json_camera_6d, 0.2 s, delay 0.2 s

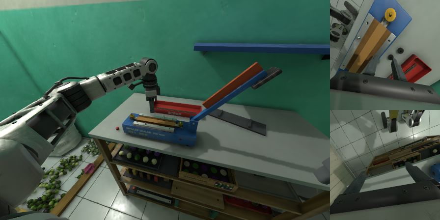R 338 128 175, 0 83 56, -93 -21 31, 110. L -68 -10 573, 1 83 55, -18 -54 82, 37. Base. Camera 425, 0 -83 -56
{"right": {"position": [0.338, 0.128, 0.175], "rotation": [-0.378, 0.519, -0.767, -0.926, -0.211, 0.313], "gripper": 0.110}, "left": {"position": [-0.068, -0.010, 0.573], "rotation": [-0.984, 0.104, -0.146, -0.179, -0.543, 0.820], "gripper": 0.037}, "base": [0.000, 0.000, 0.000]}

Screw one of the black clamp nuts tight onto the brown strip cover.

{"right": {"position": [0.338, 0.128, 0.175], "rotation": [-0.378, 0.519, -0.767, -0.926, -0.211, 0.313], "gripper": 0.110}, "left": {"position": [-0.088, 0.002, 0.653], "rotation": [-0.742, 0.376, -0.556, -0.671, -0.413, 0.616], "gripper": 0.037}, "base": [0.000, 0.000, 0.000]}
